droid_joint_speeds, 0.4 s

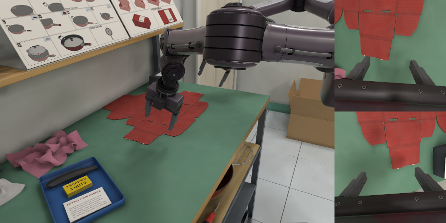R joints 107 48 -114 98 -59 -2 50, 590 -215 97, 35 10 -93, 93 -2 35, 103. L joints 108 49 -115 98 -60 -1 50, 584 231 96, 33 -9 -94, -94 -5 -33, 84. Torso joints 715. Base. Camera 137 872 512, 49 -75 -44, -85 -52 -5

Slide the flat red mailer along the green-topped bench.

[-0.28, -0.34, -0.06, -0.59, 0.60, -0.23, -0.24, 0.69, -0.27, -0.34, -0.04, -0.61, 0.48, -0.18, -0.19, 0.83, 0.001, 0.000, 0.000, 0.000]
